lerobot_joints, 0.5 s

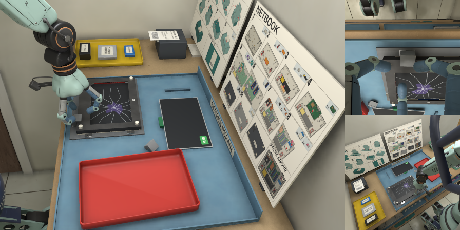R joints -24 -4 139 -15 31 -17, 272 110 50, 10 -2 -99, 59 80 5, 44, tips 0 -30 132, 26 15 133, -26 15 132. Torso joints 149. Base. Camera 297 -645 662, 25 73 -64, 96 -28 6
{"j1.pos": -24.0, "j2.pos": -4.1, "j3.pos": 139.0, "j4.pos": -15.4, "j5.pos": 30.7, "j6.pos": -17.1, "grip.pos": 31, "thumb_x.pos": 0.0, "thumb_y.pos": -30.2, "thumb_z.pos": 132.5, "index_x.pos": 25.8, "index_y.pos": 14.6, "index_z.pos": 132.5, "middle_x.pos": -26.2, "middle_y.pos": 14.8, "middle_z.pos": 132.5, "t1.pos": 149.2, "forward.pos": 0.0, "left.pos": 0.0, "turn_left.pos": 0.0}

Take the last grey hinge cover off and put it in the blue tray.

{"j1.pos": -25.7, "j2.pos": -1.8, "j3.pos": 140.2, "j4.pos": -16.0, "j5.pos": 27.7, "j6.pos": -14.5, "grip.pos": 31, "thumb_x.pos": 0.0, "thumb_y.pos": -30.2, "thumb_z.pos": 132.5, "index_x.pos": 25.6, "index_y.pos": 14.6, "index_z.pos": 132.6, "middle_x.pos": -26.1, "middle_y.pos": 14.6, "middle_z.pos": 132.5, "t1.pos": 149.2, "forward.pos": 0.0, "left.pos": 0.0, "turn_left.pos": 0.0}
